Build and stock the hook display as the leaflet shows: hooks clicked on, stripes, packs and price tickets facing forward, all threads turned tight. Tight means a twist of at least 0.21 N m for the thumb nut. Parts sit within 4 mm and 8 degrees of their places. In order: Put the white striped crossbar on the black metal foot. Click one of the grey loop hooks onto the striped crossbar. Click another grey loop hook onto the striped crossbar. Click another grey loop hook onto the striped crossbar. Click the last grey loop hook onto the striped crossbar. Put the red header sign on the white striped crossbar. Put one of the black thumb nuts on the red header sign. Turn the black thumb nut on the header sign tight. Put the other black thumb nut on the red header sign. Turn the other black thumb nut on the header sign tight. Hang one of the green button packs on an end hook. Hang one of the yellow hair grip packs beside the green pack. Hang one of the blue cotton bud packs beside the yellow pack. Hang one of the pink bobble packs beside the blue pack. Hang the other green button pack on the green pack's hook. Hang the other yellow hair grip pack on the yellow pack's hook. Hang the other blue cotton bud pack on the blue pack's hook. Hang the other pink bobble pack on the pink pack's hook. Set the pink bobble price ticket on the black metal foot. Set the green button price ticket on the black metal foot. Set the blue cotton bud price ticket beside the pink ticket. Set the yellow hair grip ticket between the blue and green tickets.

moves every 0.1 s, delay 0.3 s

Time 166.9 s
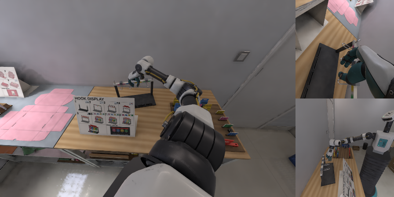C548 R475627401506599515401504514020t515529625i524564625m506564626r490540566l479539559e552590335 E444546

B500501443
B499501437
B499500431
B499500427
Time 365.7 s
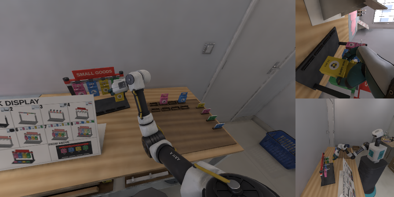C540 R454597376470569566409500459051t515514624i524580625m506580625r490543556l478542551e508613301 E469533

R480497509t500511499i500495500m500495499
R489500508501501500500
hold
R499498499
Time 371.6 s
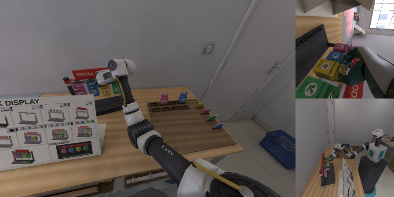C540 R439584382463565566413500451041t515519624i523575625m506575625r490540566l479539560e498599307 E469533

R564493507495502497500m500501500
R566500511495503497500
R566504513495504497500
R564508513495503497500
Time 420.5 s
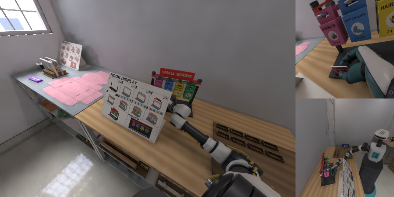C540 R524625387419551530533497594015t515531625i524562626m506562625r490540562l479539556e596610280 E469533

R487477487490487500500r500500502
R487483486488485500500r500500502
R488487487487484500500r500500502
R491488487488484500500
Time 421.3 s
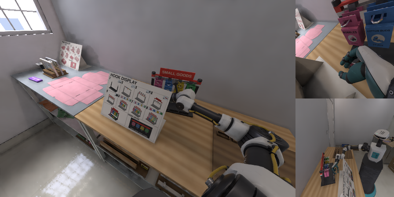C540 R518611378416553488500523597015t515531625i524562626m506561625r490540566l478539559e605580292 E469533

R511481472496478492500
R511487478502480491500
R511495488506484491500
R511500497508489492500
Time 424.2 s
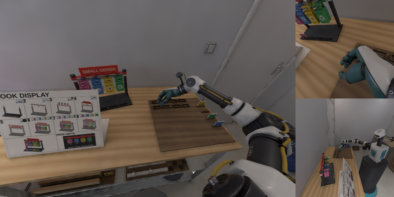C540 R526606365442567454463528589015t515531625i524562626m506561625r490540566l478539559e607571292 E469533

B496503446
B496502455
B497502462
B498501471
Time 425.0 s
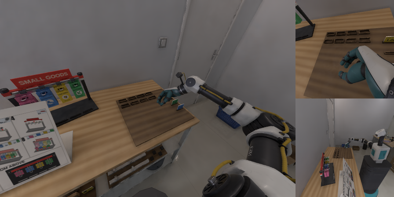C540 R526605365442567455463528589015t515531625i524562626m506561625r490540566l478539559e605571295 E469533

R501498500
R507499507503499500500
R515501516506498499500
R523504525509497498500
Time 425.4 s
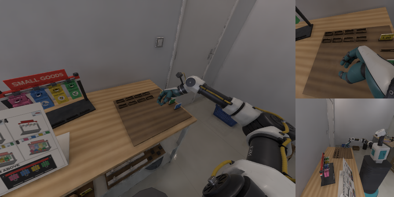C540 R526606365442567454463528589015t515531625i524562626m506561625r490540566l478539559e605571295 E469533

R530505532512497498500
R535506538514496498500
R538506541516496497500
R537507540516496496500
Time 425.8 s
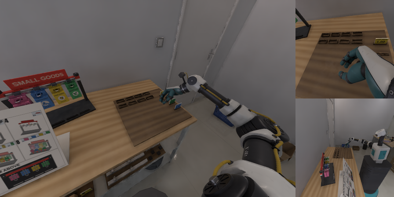C540 R534607374444573460461520590015t515531625i524562626m506561625r490540566l478539559e600581298 E469533

R535506536515497496500
R529506529512498497500
R523507522510498497500
R513511512507499498500
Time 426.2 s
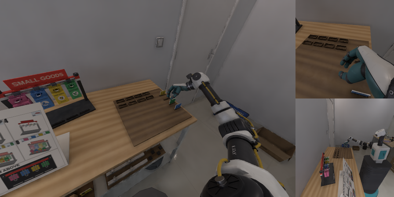C540 R550611392449582473456502590015t515531625i524562626m506561625r490540566l478539559e589588305 E469533

R505513503
R501509498
hold
hold
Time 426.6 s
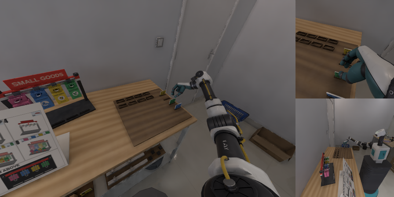C540 R559616401452586482454493588015t515531625i524562626m506561625r490540566l478539559e583589310 E469533

hold
hold
hold
hold
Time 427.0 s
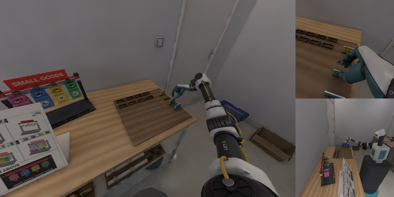C540 R559618401452586483454492588015t515531625i524562626m506561625r490540566l478539559e583589309 E469533

hold
R501507498
R501516498
R500518498
R500513498
R500506498
hold
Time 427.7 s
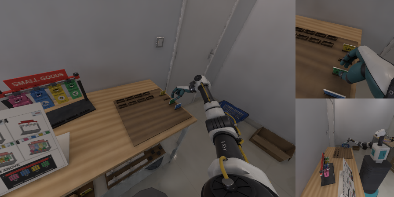C540 R559623401452586483454492588015t515531625i524562626m506561625r490540566l478539559e582591309 E469533

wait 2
Rt500506500i500494500m500496500
hold
Rt500506500i500494500m500495500
Rt500506499i500493499m500495500
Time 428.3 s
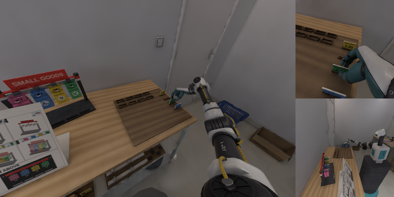C540 R560625401452586483454492588015t515531625i524562626m506561625r490540566l478539559e582591309 E469533

Rt500505500i500494500
Rt500505500m500495500
R498492498t500502499i499498499m500499499
R496481498t501508496i499496497m500497498r500500498l501500499
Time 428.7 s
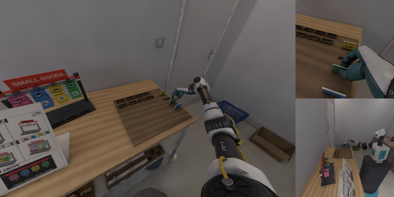C540 R560625401452586483454492588001t515538625i524554626m506555625r490540566l478539559e582591309 E469533

R483476497499498500500t501513494i498494497m499495497r500500497l501500497
R463479497499496500500t502515494i498493497
R445486496498495500500m499494497r500500497
R437490495498495500500r500500497l501501498
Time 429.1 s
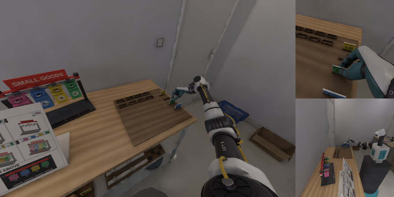C540 R558621401453586482454493588000t515539624i524553625m506554625r490540565l479539559e582590310 E469533

R432491493498495500500l501501498
R433493491499495500500r500500497l500501498
R433494490499495500500
R434495489499496500500t502513495r500501497l500500498
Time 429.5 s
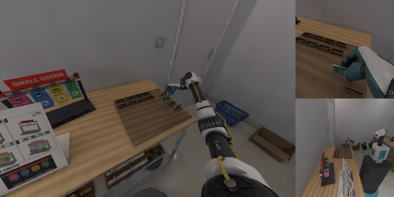C540 R535616400454586477448495585000t515540624i523553625m506554625r490540562l479540555e570597313 E469533

R433495489500497500500
R434495488500497500500r500501498l500501498
R433495486500497500500
R433496485500497500500r499501499
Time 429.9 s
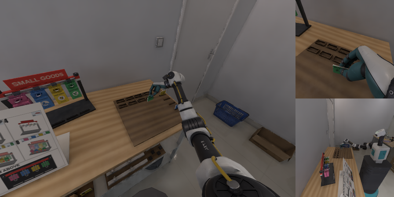C540 R507615396456585472442497582000t515540624i523553625m506554625r490540559l479540553e552603315 E469533

R434496485500497500500
R433496484500497500500
R434495484r500501499l500501499
R435495483501498500500
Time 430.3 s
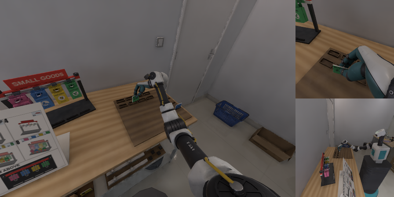C540 R479614391457585470439497579000t515540624i523553625m506554625r490541557l478541552e531605315 E469533

R435496482
R434496480501499501500
R435497480501499500500
R435498479502499500500
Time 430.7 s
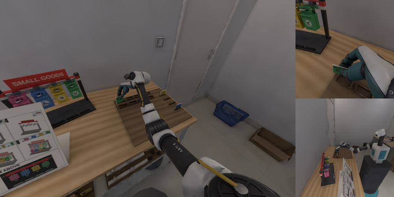C540 R451612384458585469436497577000t515540624i523553625m506554625r490542556l478542551e509602311 E469533

R438500479
R441502479502500500500
R447504480503500500500
R455506482t501512496r500501500
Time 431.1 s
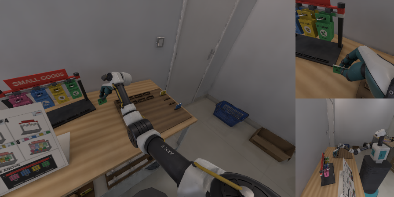C540 R424612377458586469435496576000t515540624i523553625m506554625r490542556l478542551e492596304 E469533

R469510487502501501500
R486513493
R496512497
R500505499
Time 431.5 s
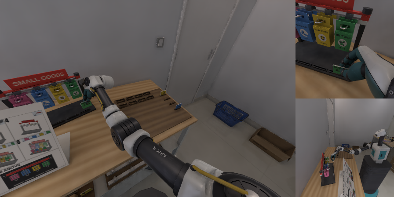C540 R403615369459586471434494575000t515540624i523553625m506554625r490543556l478542551e483588299 E469533

hold
R500499498
hold
R500500499500501499500
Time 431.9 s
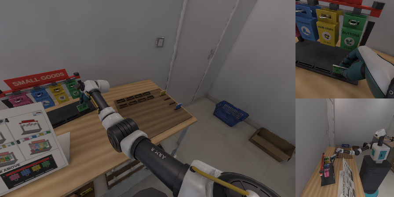C540 R401619369458586472435493576000t514540624i523553625m506554625r490543556l478542551e483589299 E469533

R500503500500503499500
R500503500500503499500
hold
hold
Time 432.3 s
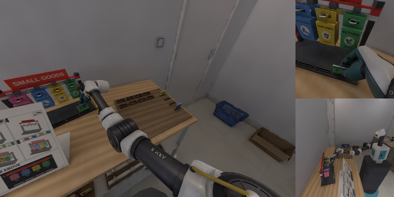C540 R401620369458587473436493577000t514540624i523553625m506554625r490543556l478542551e482589298 E469533

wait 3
R500499499
hold
R501498499
hold
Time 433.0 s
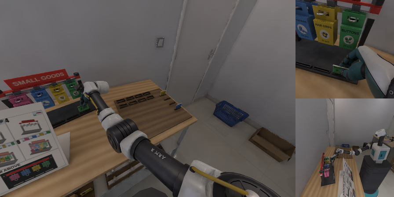C540 R401621369458587473437494578000t514540624i523553625m506554625r490543556l478542551e482589298 E469533

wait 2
R500499498
hold
R500500498
R500501498
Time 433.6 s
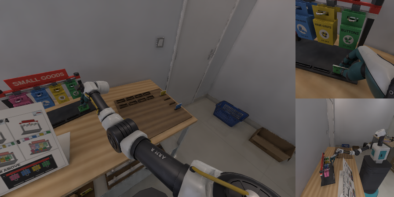C540 R401621370458587473437494578000t514540624i523553625m506554625r490543556l478542551e482589298 E469533

R500503498
R500503498
R500504499
R500504499
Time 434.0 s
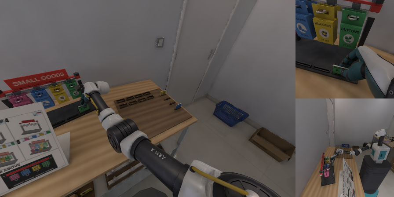C540 R401622369458587473437494578000t514540624i523553625m506554625r490543556l478542551e482590298 E469533

R501502498
hold
R500498498
hold
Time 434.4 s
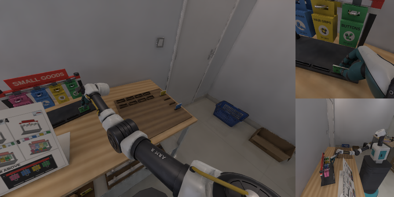C540 R401625369458587473437494578000t514540624i523553625m506554625r490543556l478542551e483590298 E469533

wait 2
Rt501509497i499494498m500496498
Rt500503499i500498499m500499499
Rt500499500i500501500m500501500
Rt500497500i500504500m500503500
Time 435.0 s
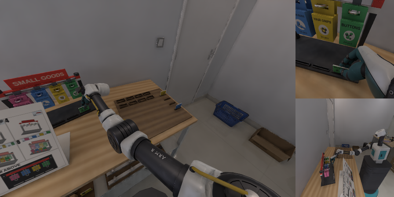C540 R401625369458587473437494578000t514540624i523553625m506554625r490543556l478542551e483590298 E469533

Rt500495500i500505500m500505500
Rt500493500i500508500m500507500r500499502l501498503
Rt501495500i500506500m500505500r500498506l501497504
Rr500499504l500498504
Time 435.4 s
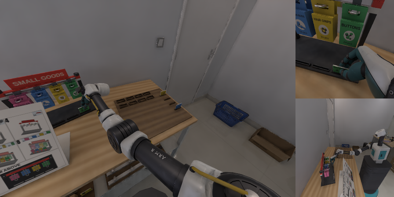C540 R401625369458587473437494578003t514538624i524555625m506556625r490543556l478542551e483590298 E469533

R500496498r500499503l501498504
R500486498r500500502
R503475500l501499503
R518472506499500501500r500500502
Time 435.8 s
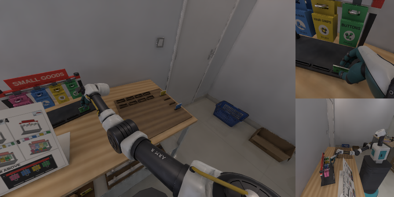C540 R401624369458587473437494578014t515532624i524562625m506562625r490541561l478540555e483590298 E469533

R536477513498500502500r500500502
R551485517497499503500r500500502l500500501
R560489518497499503500r500500502
R565493517497500503500l500501501
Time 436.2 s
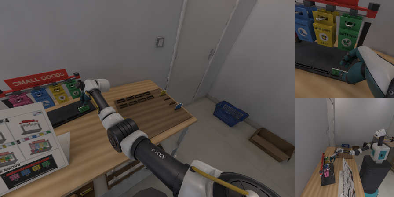C540 R406616372457586472437494578015t515532624i524562625m506562625r490541563l479538558e486592301 E469533

R564495515496500503500r500499501
R565497513496499503500
R566498512497499503500
R566499511497500502500
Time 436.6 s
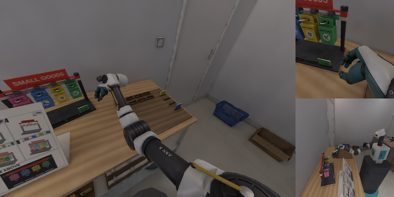C540 R431612379453583469438494578015t515532624i524562625m506562625r490541565l479539559e501602307 E469533

R566498510497501502500
R566498508497501502500
R566499507498501503500
R565499506498501503500
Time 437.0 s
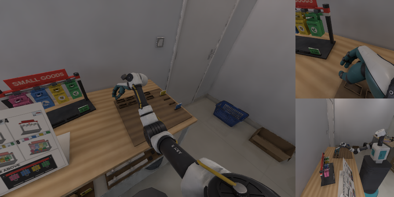C540 R458611384450580466438495578015t515532624i524562625m506562625r490540566l479539559e523607312 E469533

R565498506498501502500
R566498505498502502500
R566498504498502502500
R566498503498503502500
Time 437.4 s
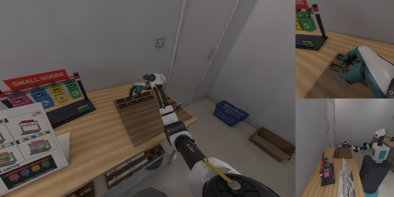C540 R486612387447577464439495579015t515532624i524562625m506562625r490540566l479539559e549607314 E469533

R567498502498503502500
R566498501499503502500
R567498500499504502500
R566499498499505502500
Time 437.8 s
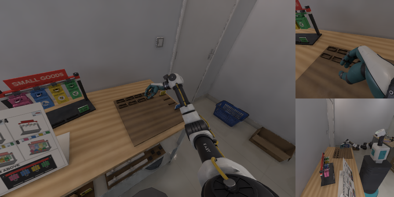C540 R514611389443574464443496582015t515532624i524562625m506562625r490540566l479539559e572600311 E469533

R565500496499505502500
R562501495500505502500
R558502494500505501500
R549504493500505501500
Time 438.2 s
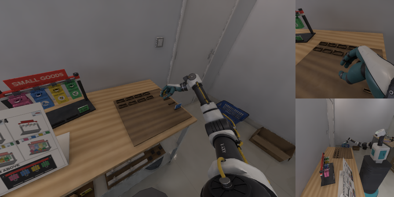C540 R542611390439572467448495585015t515532624i524562625m506562625r490540566l479539559e588590305 E469533

R538506493500504501500
R521511495
R506514496500501500500
R498511497
